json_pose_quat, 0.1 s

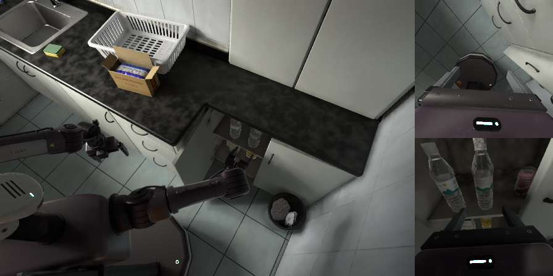R 350 -680 542, 66 -67 -34, -71 -70 0, 84. L 368 -70 798, 0 0 -100, 0 -100 0, 110. Camera -121 -430 1665, 48 -6 -88, -23 -97 -6
{"right": {"position": [0.350, -0.680, 0.542], "rotation": [0.220, 0.757, -0.315, 0.529], "gripper": 0.084}, "left": {"position": [0.368, -0.070, 0.798], "rotation": [0.001, -1.000, -0.002, 0.001], "gripper": 0.110}}

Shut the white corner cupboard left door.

{"right": {"position": [0.322, -0.635, 0.530], "rotation": [0.212, 0.761, -0.303, 0.534], "gripper": 0.044}, "left": {"position": [0.369, -0.070, 0.798], "rotation": [0.000, -1.000, -0.001, 0.000]}}
